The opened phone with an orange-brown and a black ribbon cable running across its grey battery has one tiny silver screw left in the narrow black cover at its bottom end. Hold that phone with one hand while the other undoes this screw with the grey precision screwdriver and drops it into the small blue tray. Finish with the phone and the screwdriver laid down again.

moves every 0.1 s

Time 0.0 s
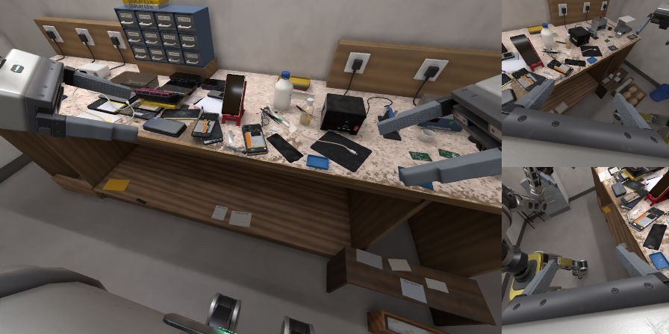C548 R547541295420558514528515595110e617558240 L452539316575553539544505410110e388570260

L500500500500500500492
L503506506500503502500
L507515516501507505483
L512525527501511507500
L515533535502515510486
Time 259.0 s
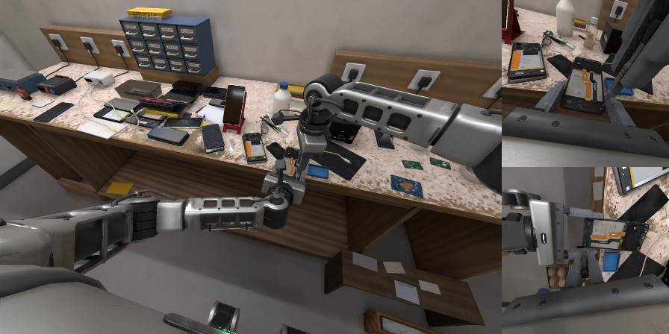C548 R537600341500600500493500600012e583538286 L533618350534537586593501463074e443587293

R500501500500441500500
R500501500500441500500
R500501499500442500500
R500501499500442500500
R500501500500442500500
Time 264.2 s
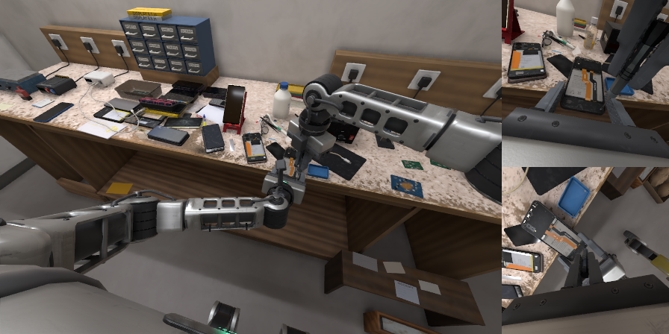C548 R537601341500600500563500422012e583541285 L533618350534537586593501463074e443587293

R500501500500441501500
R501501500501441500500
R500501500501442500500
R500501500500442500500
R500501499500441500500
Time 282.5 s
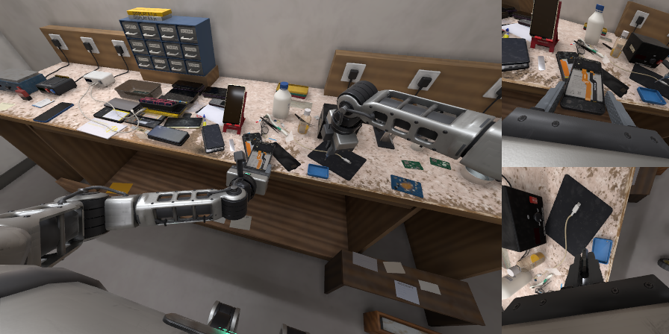C548 R564603360512594532511531406012e593541280 L503614356527537589596500472074e419581292

R509502505512471490500 L450499525500495500500
R509502504512472491500e521498485 L450500525501495500500
R508502504513472491500 L449500525501494500500
R508502503513471490500 L449500524500494500500
R507502503512471490500 L450500524500495500500
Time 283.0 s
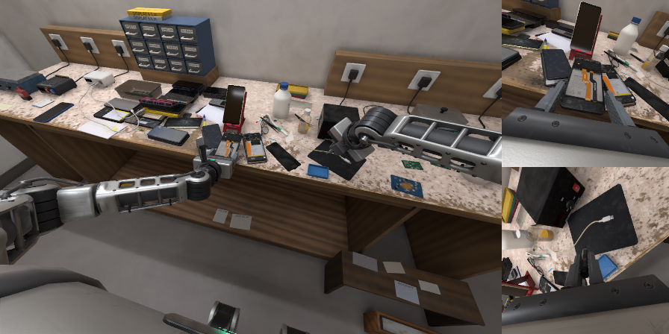C548 R569605362503581558564543436012e605541271 L476614369518537591598499481074e404572290

R507502503512472490500 L451500525500495500500
R507502502513472490500e514498486 L455501527500495500500
R506503502513471491500 L462501530501496500500
R506502502512471491500 L478503532
R505502501512473491500 L492504532500499500500
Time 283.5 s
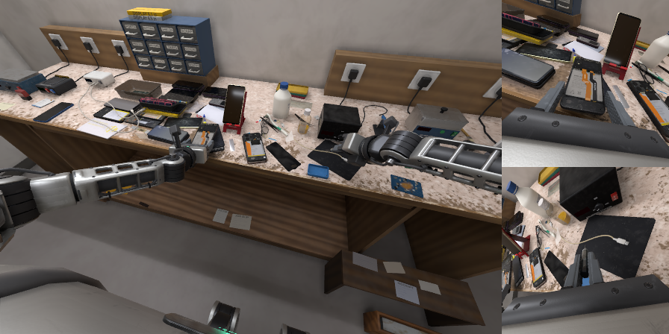C548 R572606363481567571592537489012e612540264 L455615385511537592599499488074e399566290

R504501501510479493500 L500505523500499500500
R501501500507485495500 L501504513
R501500501505488496500 L502503509
R503500501505489495500 L501503509
R507498501506489495500 L502504508
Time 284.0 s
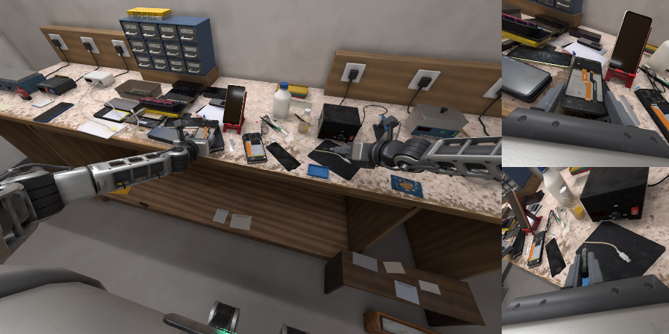C548 R573606364466560573594527522012e606525272 L455617394511537592599499489074e405568293

R506502499508483494500e493497505 L501504505
R505503499510476492500e497511504 L501505502
R505506498511472490500e498517503 L500505501
R505506497512473490500e498523502 L500502500
R504511497509480493500e498525500
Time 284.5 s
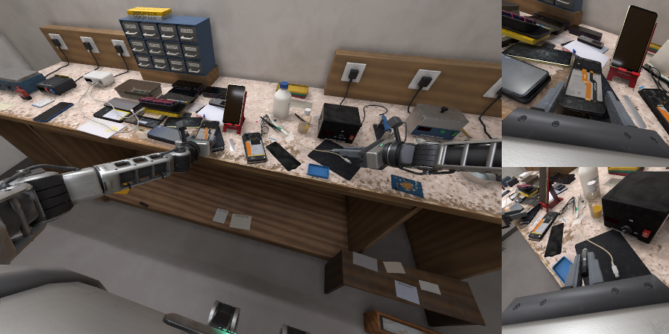C548 R576608363445554564578505563012e603530274 L455620395511537592599499489074e407570294

R503517498504490497500e496525501
R500517500501497499500
R499513501
R500507500
hold
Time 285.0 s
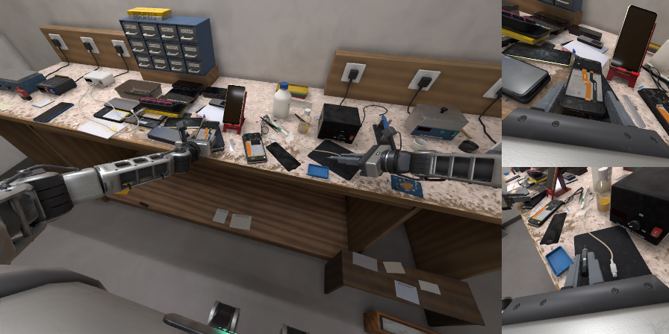C548 R577615363441553561572500570012e601540275 L455620395511537592599499489074e407570294

hold
hold
L500502500
L500505500
L500504500
hold
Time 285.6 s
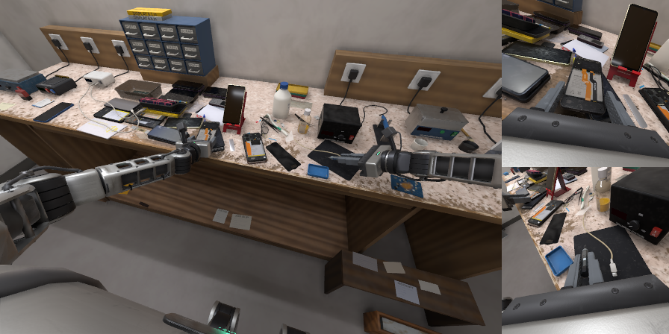C548 R577615363441553561572500570012e601539275 L455621395511537592599499489074e407571294

hold
R502505499500500500509
R503510498
R503512497
R503513497
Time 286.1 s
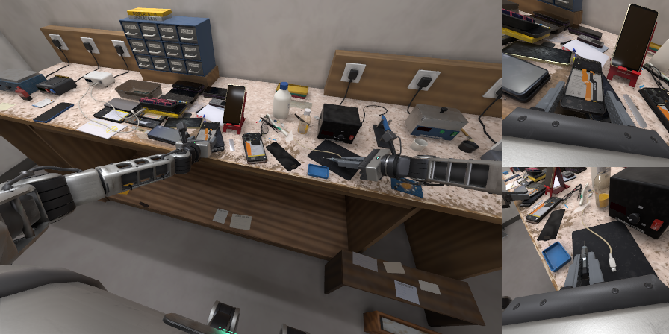C548 R578619362441553561572500570012e601542275 L455621396511537592599499489074e407571294

R503512497500499500500
R503512498
R501507499
R500503499
hold
hold
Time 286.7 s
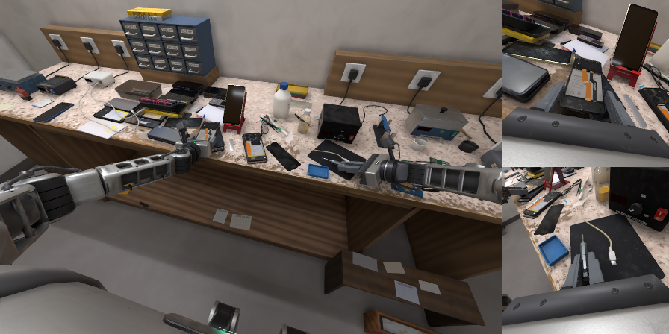C548 R579623361440553561571500570012e600547274 L455621396511537592599499489074e407571294

L500500500
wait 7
R500500501500500499514 L500500500500500500520
hold
hold
R501499500500501500500
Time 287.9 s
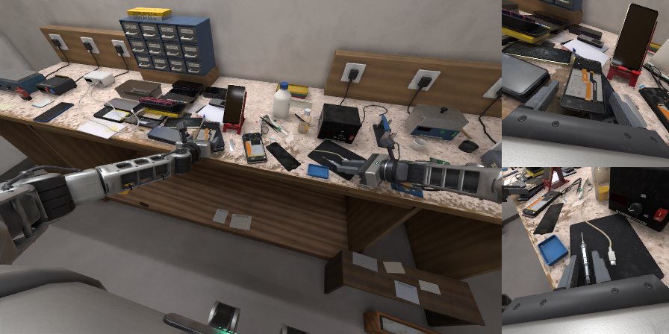C548 R579623361441553560571500570026e600546274 L455621395511537592599499489094e407571294

hold
R501495499 L500497497
R501490498 L499494493
R504485496 L498490490
R505481494500500500503 L498485488
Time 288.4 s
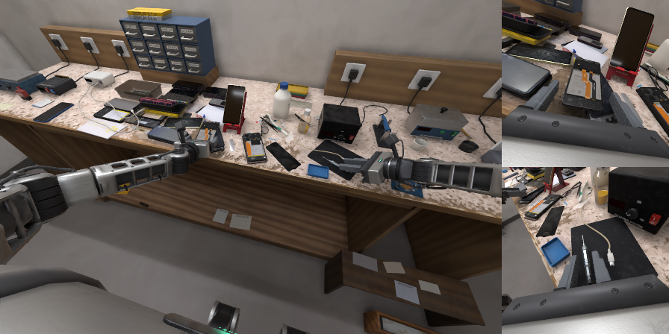C548 R580619360441553561572499570026e603542273 L455618393511537592599499489094e404569293

R507477493 L499481485
R508474492500499500510 L498479483
R509473490 L498477483
R509473490500500500514 L498477483
R508477492 L499480485
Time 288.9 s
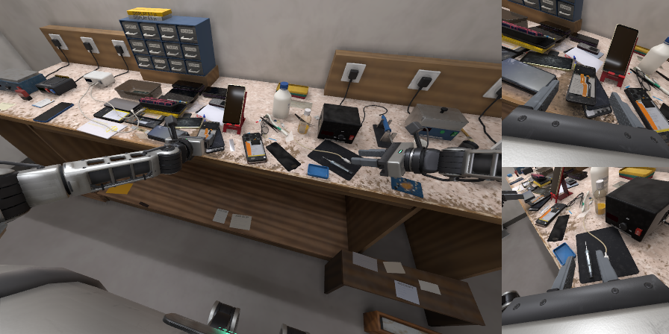C548 R585605355441553561572499570040e610529268 L454607384511537592599499489094e396562289

R505483494 L499485488
R503491497 L499492494
hold
hold
hold
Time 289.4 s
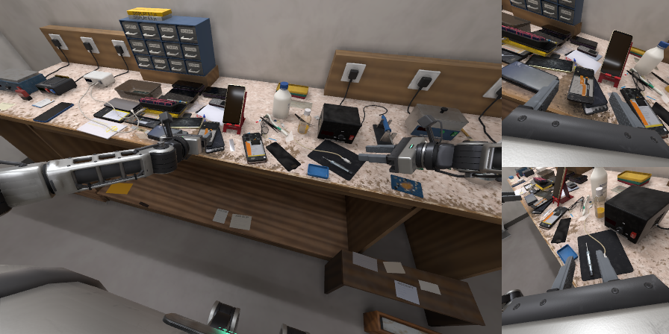C548 R586600354441553561572499570040e612524265 L453602381511537592599499489094e393559288

hold
hold
hold
hold
hold
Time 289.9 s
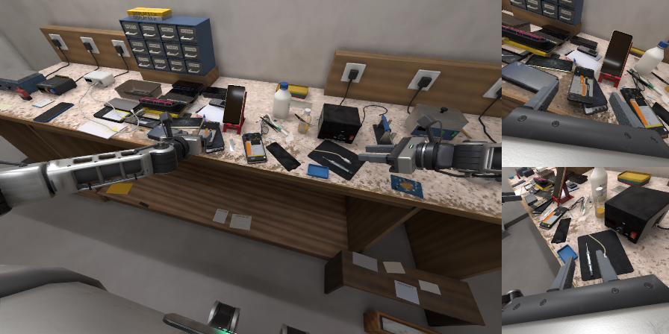C548 R586600354441553561572499570040e612524266 L453602381511537592599499489094e393559288

done
